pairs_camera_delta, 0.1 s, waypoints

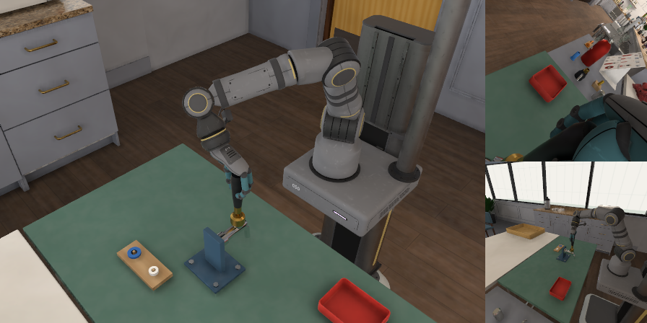R -12 62 994, -2 77 64, 72 45 -53, 17, tips 13 23 104, 23 54 105, 3 52 105. Base. Camera 899, 0 -77 -64

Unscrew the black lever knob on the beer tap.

position x=+2 y=-2 z=-2 rotation rx=+0.3 ry=-27.1 rz=-23.5 grip=-14 thumb thumb_x=+2 thumb_y=+31 thumb_z=-14 index index_x=-5 index_y=-18 index_z=-8 middle middle_x=+2 middle_y=-14 middle_z=-6 | base forward=+0 left=+0 turn_left=+0.0
